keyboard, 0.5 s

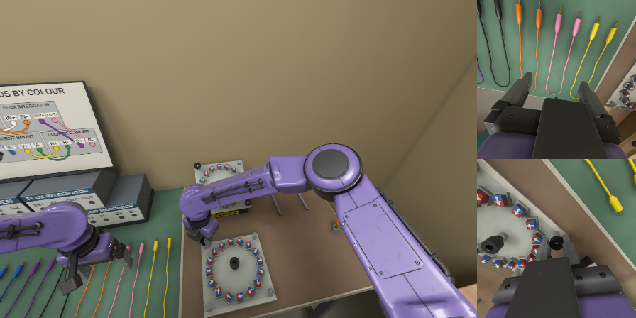R -115 600 321, 0 100 0, -91 0 42, 27. L -347 532 209, 0 100 0, 98 0 20, 94. Base. Camera 654, 0 62 79, 100 0 0

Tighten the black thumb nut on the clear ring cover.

R> a1 w1 k1 e60 x26
